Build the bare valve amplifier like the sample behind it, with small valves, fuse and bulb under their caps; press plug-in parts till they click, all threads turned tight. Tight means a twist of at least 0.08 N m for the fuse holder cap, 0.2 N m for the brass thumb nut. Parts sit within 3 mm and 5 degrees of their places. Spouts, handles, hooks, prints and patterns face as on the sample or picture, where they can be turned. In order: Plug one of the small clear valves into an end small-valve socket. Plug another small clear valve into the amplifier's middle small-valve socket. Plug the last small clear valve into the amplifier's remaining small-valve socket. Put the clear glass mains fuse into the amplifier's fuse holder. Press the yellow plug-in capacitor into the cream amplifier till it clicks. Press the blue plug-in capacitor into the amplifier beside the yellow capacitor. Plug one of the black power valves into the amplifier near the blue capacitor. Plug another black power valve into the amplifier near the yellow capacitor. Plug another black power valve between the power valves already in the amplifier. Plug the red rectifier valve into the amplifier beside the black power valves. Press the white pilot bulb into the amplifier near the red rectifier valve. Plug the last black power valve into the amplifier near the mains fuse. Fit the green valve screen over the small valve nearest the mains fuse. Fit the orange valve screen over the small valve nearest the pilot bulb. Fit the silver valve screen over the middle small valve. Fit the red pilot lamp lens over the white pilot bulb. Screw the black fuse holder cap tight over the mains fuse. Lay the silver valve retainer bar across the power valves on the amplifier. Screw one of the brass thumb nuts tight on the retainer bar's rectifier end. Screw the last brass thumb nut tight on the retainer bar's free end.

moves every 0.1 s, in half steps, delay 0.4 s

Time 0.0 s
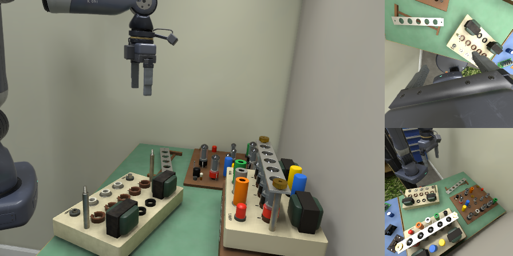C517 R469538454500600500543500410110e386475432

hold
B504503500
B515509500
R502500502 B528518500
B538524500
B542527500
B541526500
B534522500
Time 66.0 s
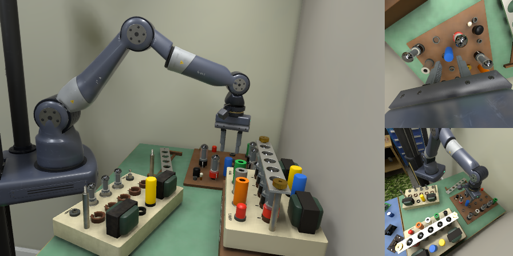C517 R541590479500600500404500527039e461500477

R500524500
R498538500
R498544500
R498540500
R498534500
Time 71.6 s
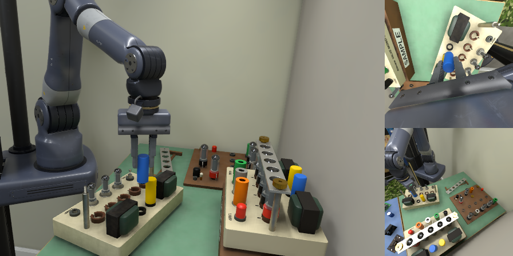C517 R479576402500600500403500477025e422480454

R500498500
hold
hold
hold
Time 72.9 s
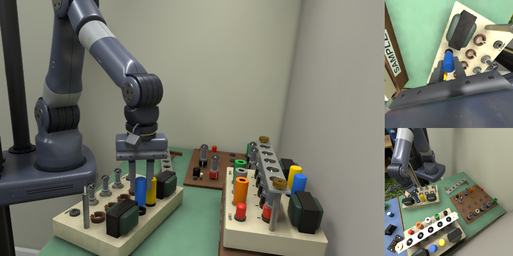C517 R478588401500600500403500476025e426482450

R500522502
R500528502
R500530502
R500530502
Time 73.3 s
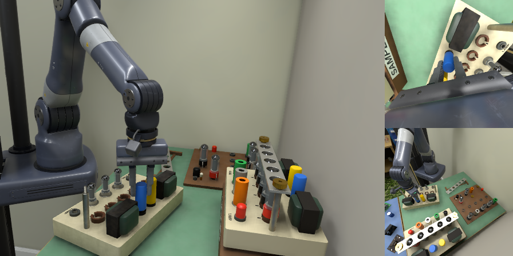C517 R478591401500600500403500476025e427483449

hold
hold
R500518502
R500508502
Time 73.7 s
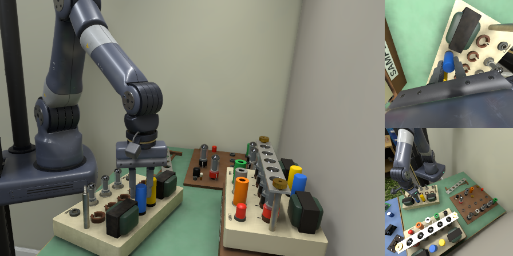C517 R478592401500600500403500476025e428483448

R500502502
R500496500
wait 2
R500496500500500500516
hold
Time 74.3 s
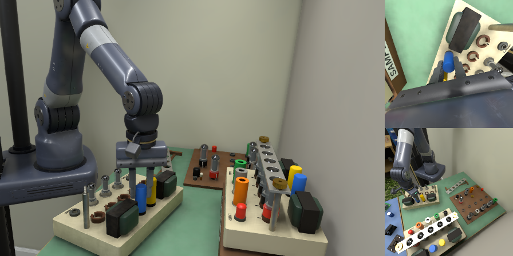C517 R478592401500600500403500476025e427483448

hold
hold
hold
hold
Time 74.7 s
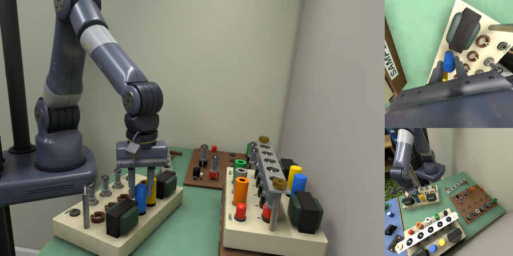C517 R478592401500600500403500476033e427483448

R498496502
R498474502
R501452504
R509448521498496500500
R520458545500492500500
R531470571500476500500
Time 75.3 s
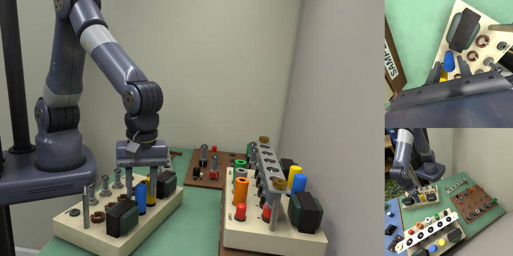C517 R478591401500600500403500476041e427483449

R538482588500458500500
R541490597500436500500
R543494597500420500500
R543498599502412500500
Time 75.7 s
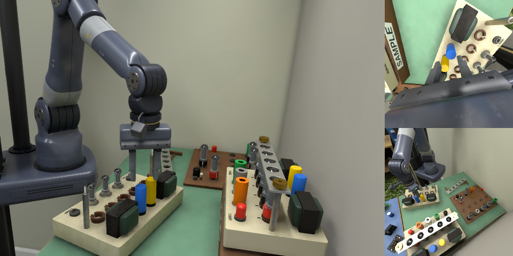C517 R480581406500600500404500473041e424480454

R543498597502410500500
R543498597500408500500
R543498597500410500500
R543500597502410500500
